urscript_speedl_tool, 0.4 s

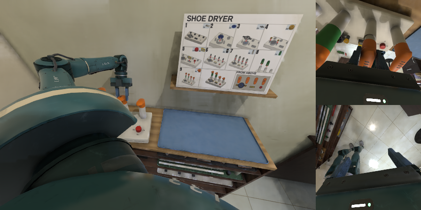R 428 270 -194, 0 100 0, 65 0 -76, 110. L -209 405 519, -2 90 -43, 100 0 -5, 41. Base. Head 49 41. Camera 607, 0 66 75, 100 0 0

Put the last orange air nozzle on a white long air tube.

speedl(in_tool([0.000, 0.000, 0.000, 0.00, 0.00, 0.00]), a=5) # right
rq_move(0) # right
speedl(in_tool([0.017, 0.000, 0.035, 0.00, 0.00, 0.00]), a=5) # left
rq_move(179) # left
set_base([0.000, 0.000, 0.000])
set_head([0.00, 0.00])
